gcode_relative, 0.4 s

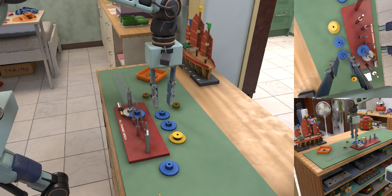R 586 -66 73, 0 0 -100, -100 0 1, 34. Base. Camera 378 -682 465, 21 83 -51, 97 -26 -2

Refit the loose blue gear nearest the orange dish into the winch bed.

G91 G1 X0.1 Y-0.1 Z-12.1
